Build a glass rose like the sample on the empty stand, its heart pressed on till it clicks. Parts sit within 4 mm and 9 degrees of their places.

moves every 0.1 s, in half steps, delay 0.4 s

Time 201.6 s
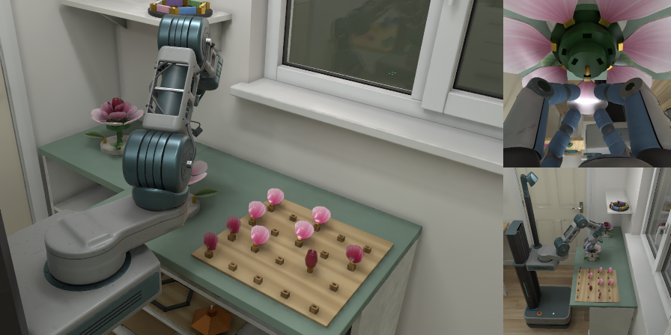C528 R447654538471586458521463409034t500474657i526500658m500527658r473500658e469559508

R500504500502500499500
R500502500502500499500
hold
hold
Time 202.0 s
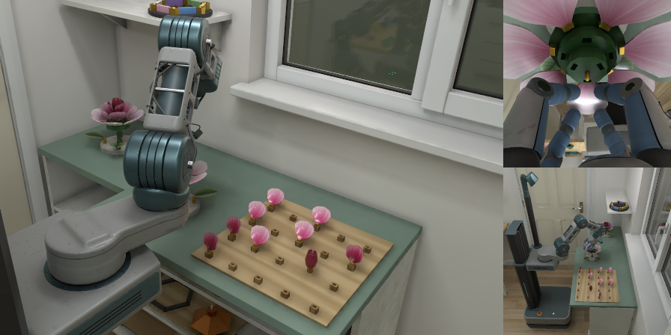C528 R446656537471586459521464409034t500474657i526500658m500527658r473500658e469559508

Rt500522489i468500481m500467481r533500481
Rt500512494i481500490m500480490r519500490
Rt500500499i498500498m500497498r503500498
Rt500495500i504500500m500503500r497500500
Ri505500500m500504500r496500500
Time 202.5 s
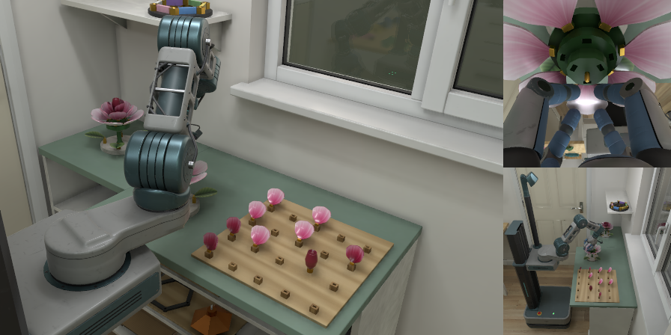C528 R446656537471587460521464409035t500474657i526500657m500527658r473500657e469559508

Rm500504500r496500500
Ri502500500m500502500r498500500
hold
R501494502
R505486507m500499500
R508472511
